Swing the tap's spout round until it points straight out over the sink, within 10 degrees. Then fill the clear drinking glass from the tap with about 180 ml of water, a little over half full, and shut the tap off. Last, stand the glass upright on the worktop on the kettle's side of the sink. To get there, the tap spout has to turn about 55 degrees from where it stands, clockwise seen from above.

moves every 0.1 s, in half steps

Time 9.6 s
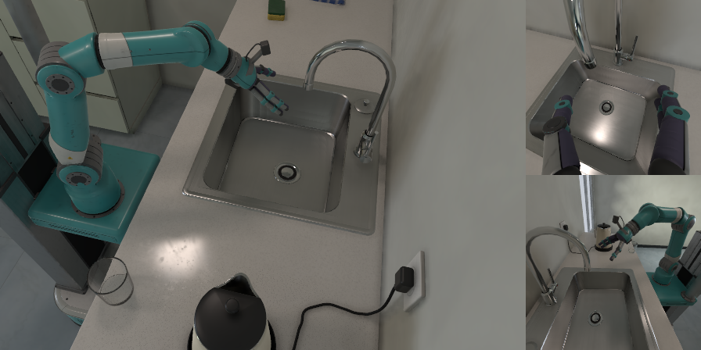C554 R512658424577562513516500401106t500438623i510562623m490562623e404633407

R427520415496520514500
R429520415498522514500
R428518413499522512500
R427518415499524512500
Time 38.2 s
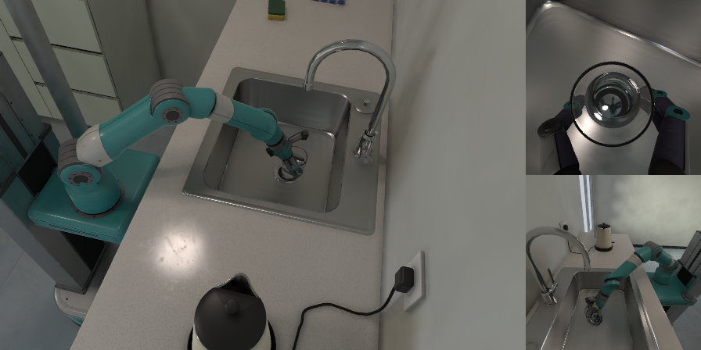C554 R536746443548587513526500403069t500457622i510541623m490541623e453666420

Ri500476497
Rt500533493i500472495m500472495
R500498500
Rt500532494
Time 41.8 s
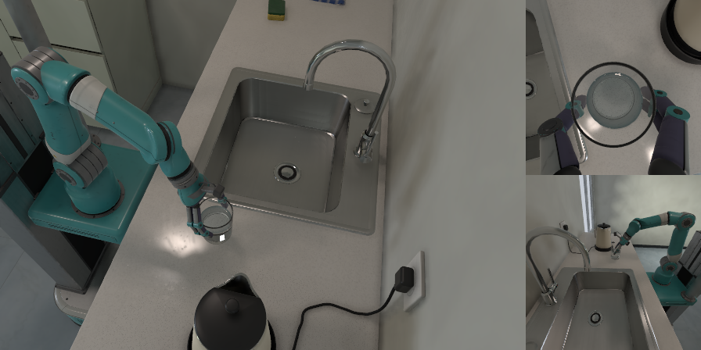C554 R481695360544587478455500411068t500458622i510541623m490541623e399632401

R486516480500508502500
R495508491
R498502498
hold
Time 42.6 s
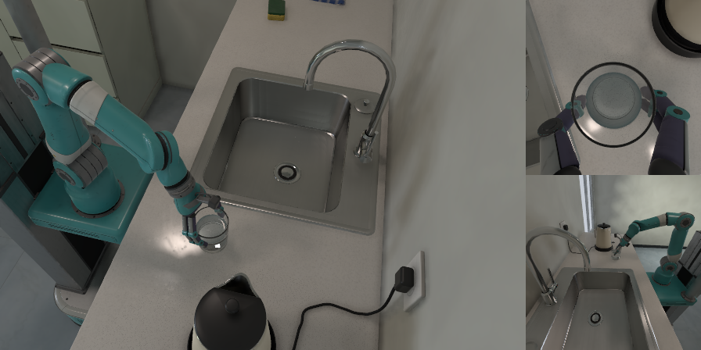C554 R480699357543587476452500412068t500458622i510541623m490541623e400632401

R498520502
R500518500
R500512500
R498506500
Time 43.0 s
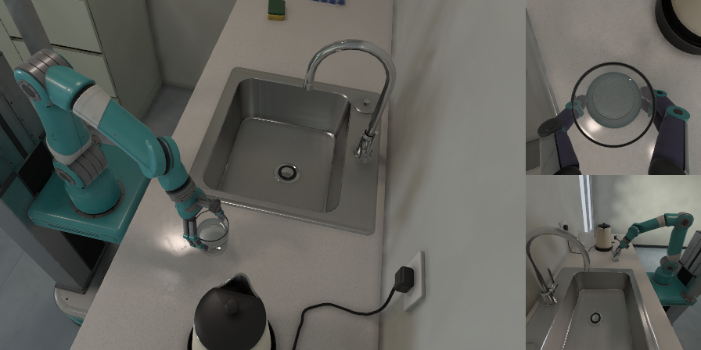C554 R480703357543587476452500412068t500458622i510541623m490541623e401633400

R498504502t500525497i500478498m500478498
R500500500t500508500i500493500m500493500
R500500500t500499500i500501500m500501500
Rt500498500i500502500m500502500
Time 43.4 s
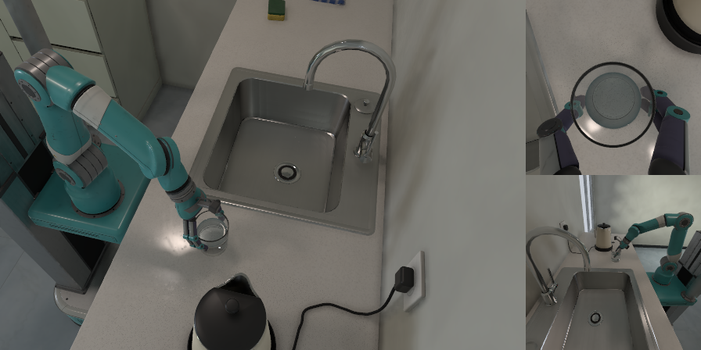C554 R480703357543587476452500412070t500457622i510542623m490542623e401633400

Rt500498500i500503500m500503500
Rt500497500i500504500m500504500
Rt500491500i500509500m500508500
Rt500491500i500507500
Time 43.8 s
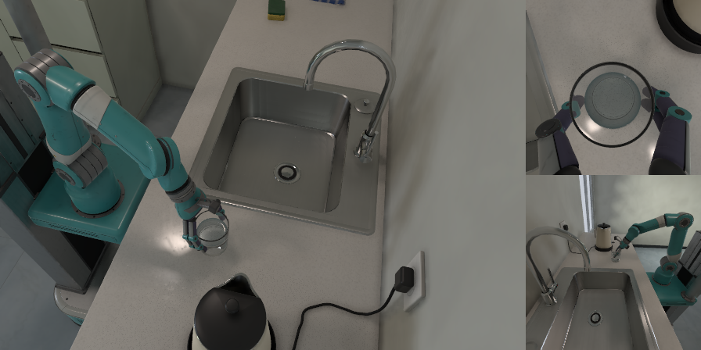C554 R480704357543587476452500412079t500452622i510546623m490546623e401633400

Rt500495500
Rt500499500
Rt500502500
Rt500501500
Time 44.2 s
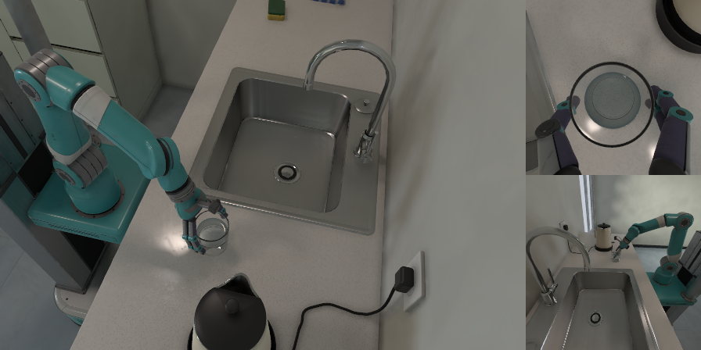C554 R480704357543587476452500412088t500448622i510551623m490550623e401633400

hold
hold
hold
hold
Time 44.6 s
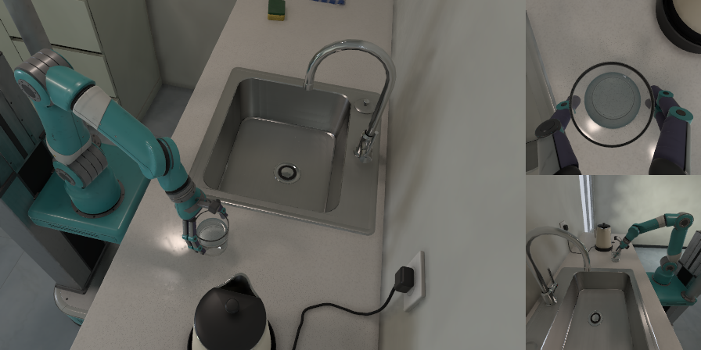C554 R480704357543587476452500412088t500448622i510551623m490550623e401633400

hold
R500502500
hold
hold
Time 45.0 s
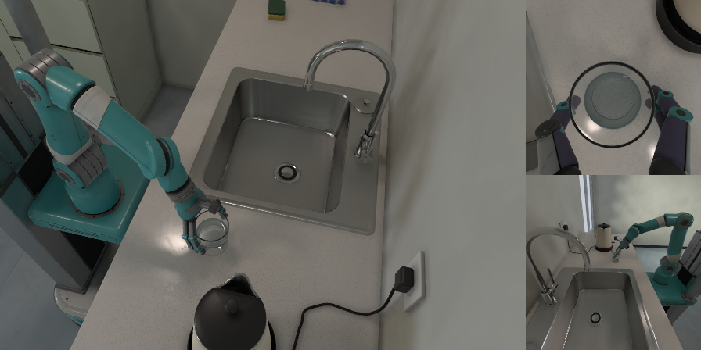C554 R480704357543587476452500412088t500448622i510551623m490550623e401633400

hold
R500492500t500492500i500509500m500509500
R500480500t500488500i500512500m500512500
R500462500t500490500
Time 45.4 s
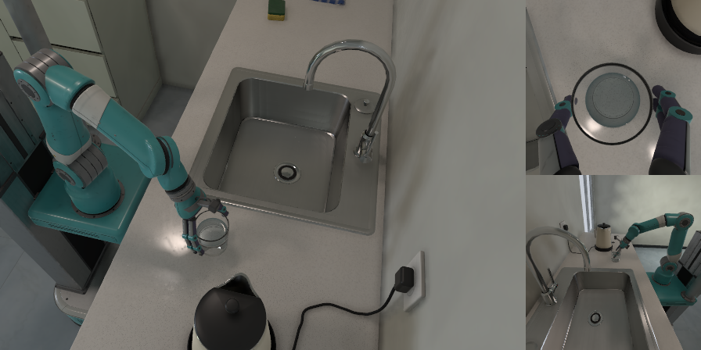C554 R480702357543587476452500412102t500441622i510558623m490558623e400632400

R500446500
R496426504
R489414507
R480410512
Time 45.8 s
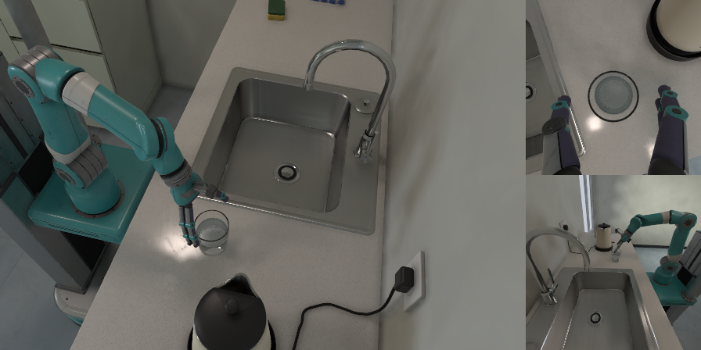C554 R478688358543587476452500412106t500436622i510563623m490563623e397632402

R472416515
R472428515
R474440513
R483460510500500500500
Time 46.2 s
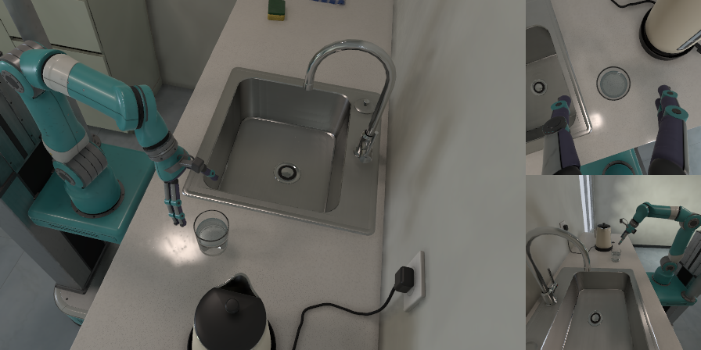C554 R473672361543587476452500412106t500436622i510563623m490563623e391632405

R489476507
R496490502
hold
R500500500
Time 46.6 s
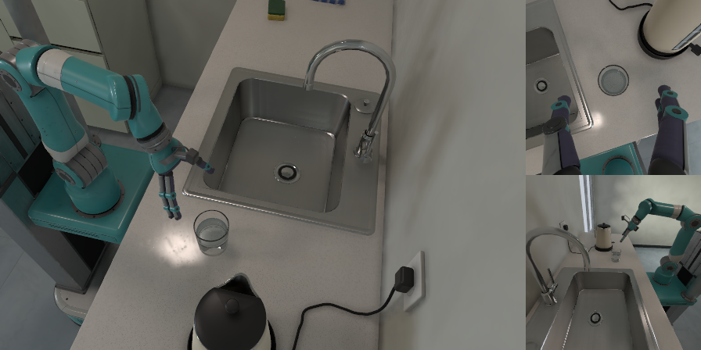C554 R471669361543587476452500412106t500436622i510563623m490563623e390632406

hold
hold
hold
hold
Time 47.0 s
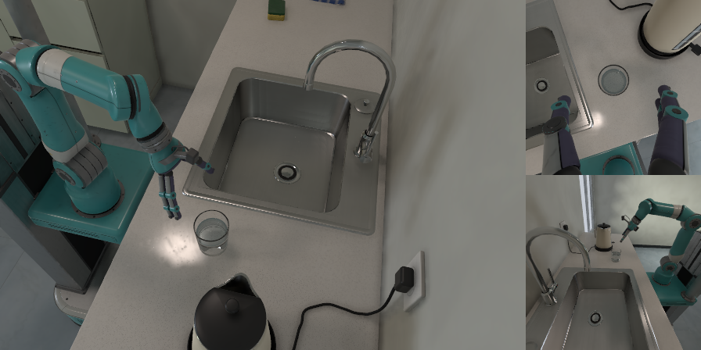C554 R471669362543587476452500412106t500436622i510563623m490563623e390632406

hold
hold
hold
hold
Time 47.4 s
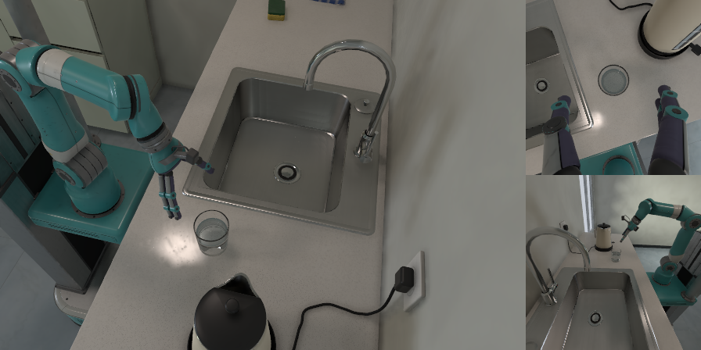C554 R471669362543587476452500412106t500436622i510563623m490563623e390632406

hold
hold
hold
hold
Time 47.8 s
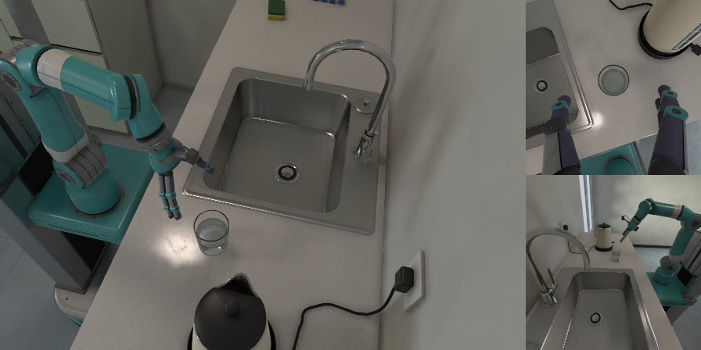C554 R471669362543587476452500412106t500436622i510563623m490563623e390632406

hold
hold
hold
hold
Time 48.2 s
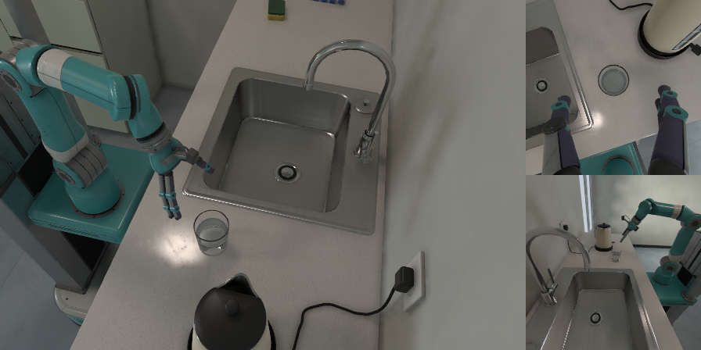C554 R471669362543587476452500412106t500436622i510563623m490563623e390632406

done
